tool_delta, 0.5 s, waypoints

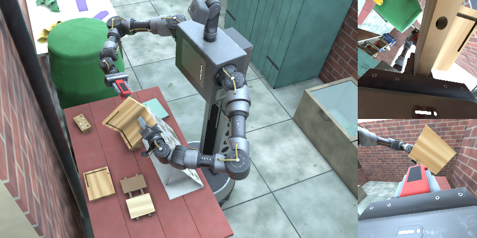R -224 1183 1202, 49 0 -87, -85 -19 -48, 42. L -123 1186 1019, -50 -1 86, -50 -81 -30, 15. Base. Camera 1576, 3 75 66, 100 -4 0

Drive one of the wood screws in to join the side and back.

R503498517501501501490 L497499514500499501485 B500500500
